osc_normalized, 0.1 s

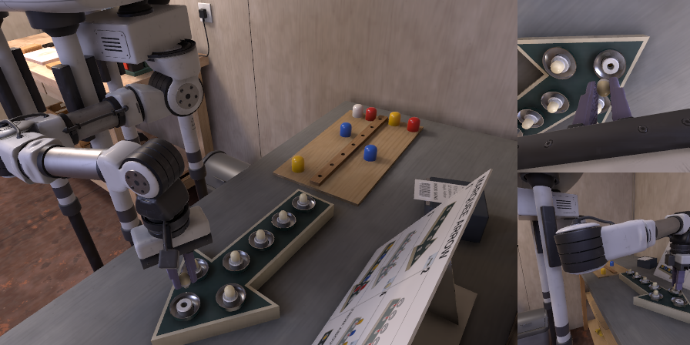R 494 -358 108, -1 0 -100, -60 -80 0, 17. Base. Camera 831 -654 597, -42 72 -56, 89 46 -7

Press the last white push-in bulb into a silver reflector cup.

[-0.005, -0.016, -0.004, 0.000, 0.000, 0.000, 1.00, 0.000, 0.000, 0.000]
